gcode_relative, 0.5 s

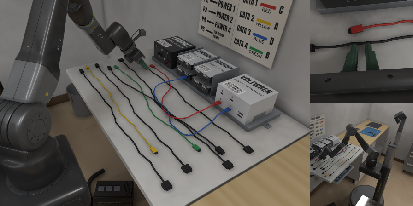R 611 356 22, 57 0 -82, 1 -100 0, 13. Base. Camera 114 -567 575, 41 69 -59, 86 -51 1

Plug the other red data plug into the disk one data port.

G91 G1 X22.7 Y-2.8 Z18.6 A0.0 B3.1 C-1.2 S22.7
